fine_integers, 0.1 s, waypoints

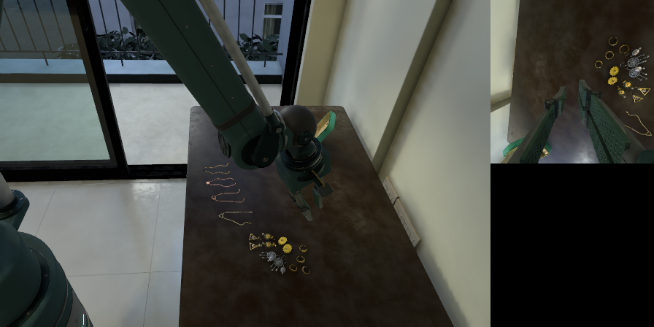R 710 237 98, 30 13 -94, -88 -33 -33, 30. Camera 451 -362 806, 9 73 -68, 100 -8 5
71048,23652,9834,-23441,16197,-2575,2997

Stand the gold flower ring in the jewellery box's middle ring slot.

70229,18175,8634,-26444,12658,-3116,2998
